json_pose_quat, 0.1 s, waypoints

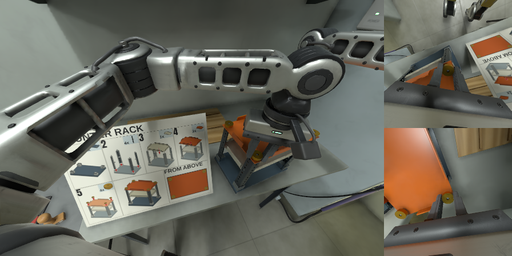R 580 -208 227, 0 0 -100, 90 44 0, 25. L 347 -102 226, 0 0 -100, 10 100 0, 25. Base. Camera 120 19 508, 70 17 -69, 23 -97 0
{"right": {"position": [0.580, -0.208, 0.227], "rotation": [0.002, 0.529, 0.849, -0.001], "gripper": 0.025}, "left": {"position": [0.347, -0.102, 0.226], "rotation": [0.001, 0.048, 0.999, -0.001], "gripper": 0.025}, "base": [0.000, 0.000, 0.000]}

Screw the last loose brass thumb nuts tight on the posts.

{"right": {"position": [0.580, -0.207, 0.228], "rotation": [0.000, 0.709, 0.705, 0.001], "gripper": 0.023}, "left": {"position": [0.346, -0.102, 0.227], "rotation": [0.001, 0.274, 0.962, -0.001], "gripper": 0.023}, "base": [0.000, 0.000, -0.001]}
